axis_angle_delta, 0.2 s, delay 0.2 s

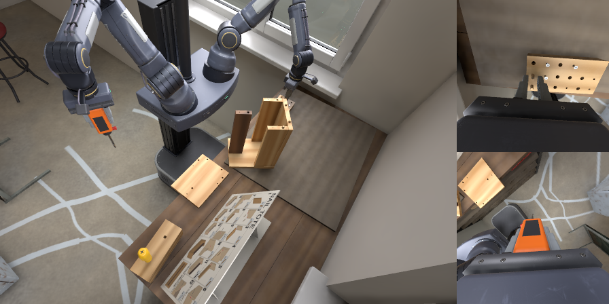R 102 -500 354, 0 0 -100, -50 -86 0, 42. L 402 286 80, 0 0 -100, 5 -100 0, 18. Base. Camera 653 -681 970, -26 47 -84, 79 60 9

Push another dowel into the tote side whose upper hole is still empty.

right position: 0.0 0.0 0.1; gripper: 3.2
left position: 0.0 0.0 -1.2; rotation: 0.31 -0.95 -0.06 0.1
base: 0.0 0.0 0.0
